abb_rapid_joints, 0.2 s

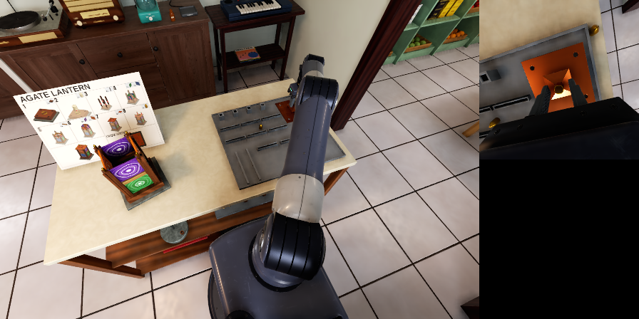R joints 34 81 23 6 68 -36, 657 -380 53, 17 -1 -99, 0 -100 0, 38. Torso joints 535. Base. Camera 8 129 757, 52 -18 -84, -33 -94 0
MoveAbsJ [34.2,81.4,22.5,5.7,67.8,-35.8], vmax, fine, tool0;
g_MoveTo 38.1;
Set_torso [534.7];
Set_base [0.0,0.0,0.0];

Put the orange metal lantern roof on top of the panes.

MoveAbsJ [34.2,81.5,22.4,5.7,67.9,-35.8], vmax, fine, tool0;
g_MoveTo 2.2;
Set_base [0.0,0.1,0.0];
